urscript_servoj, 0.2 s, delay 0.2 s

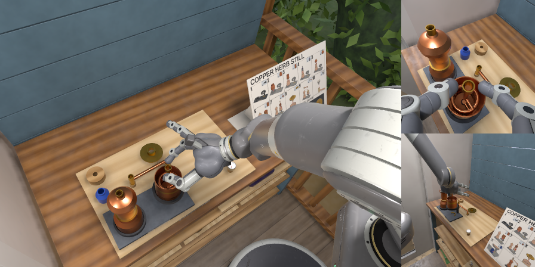R joints -35 40 -54 139 110 70 -72, 593 -24 246, 72 24 -65, 35 -93 5, 29, tips 0 -27 175, 30 123 158, 0 25 178, -30 122 159. Torso joints 925. Base. Camera 424 313 940, 16 -56 -81, -92 -38 7
servoj([-0.6116, 0.7065, -0.9458, 2.4264, 1.9240, 1.2183, -1.2514])
rq_move(206)
set_thumb([0.000, -0.027, 0.175])
set_index([0.030, 0.123, 0.158])
set_middle([0.000, 0.025, 0.178])
set_ring([-0.030, 0.122, 0.159])
set_torso([0.925])
set_base([0.000, 0.000, 0.0000])

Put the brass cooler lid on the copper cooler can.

servoj([-0.6872, 0.5912, -1.0571, 2.3752, 1.8159, 0.9984, -0.9629])
rq_move(205)
set_index([0.030, 0.124, 0.157])
set_middle([0.000, 0.026, 0.178])
set_ring([-0.030, 0.124, 0.157])
set_base([0.000, 0.000, -0.0003])
